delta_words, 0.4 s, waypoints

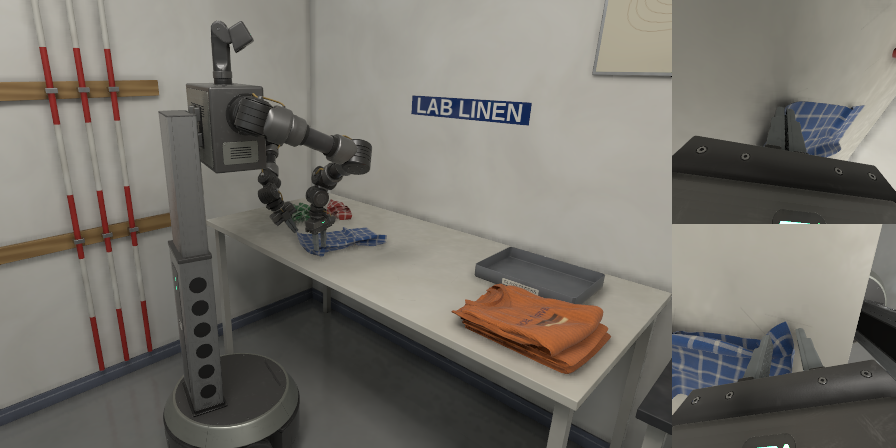R -60 686 1739, 5 100 3, -62 6 -78, 33. L -182 700 1973, 50 84 19, 75 -53 39, 2. Base. Camera 736, 0 32 95, 100 -1 0

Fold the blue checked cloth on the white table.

R down 21 near 2 tipnear 2 ccw 8 tipleft 2 close 3 L right 0 close 2 B500500500
